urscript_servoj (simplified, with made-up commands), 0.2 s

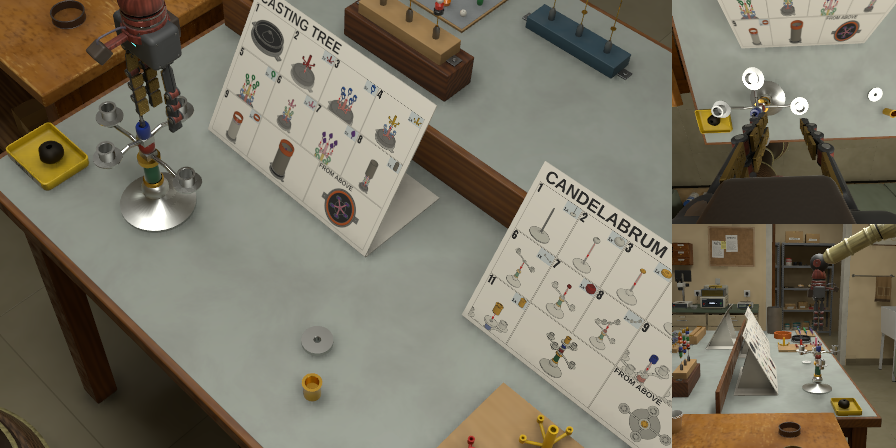R joints 14 14 24 80 1 62 -24, 626 -145 286, 0 1 -100, 16 -99 -1, 52. Torso joints 245. Camera 201 -1184 1382, 37 50 -78, 81 -58 1
servoj([0.2463, 0.2422, 0.4195, 1.3993, 0.0116, 1.0759, -0.4116])
rq_move(155)
set_torso([0.245])

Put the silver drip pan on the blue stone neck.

servoj([0.3264, 0.3039, 0.3984, 1.3325, 0.0074, 1.1011, -0.4892])
rq_move(123)
